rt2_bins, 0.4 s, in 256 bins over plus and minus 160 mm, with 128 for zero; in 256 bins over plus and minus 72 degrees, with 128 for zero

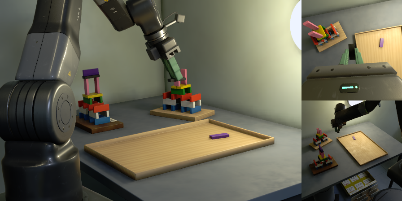R 636 254 962, 41 -10 -91, -22 -97 1, 18. Camera -334 -836 1194, 61 76 -20, 77 -63 -5

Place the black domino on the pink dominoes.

0 188 184 147 128 128 153 226
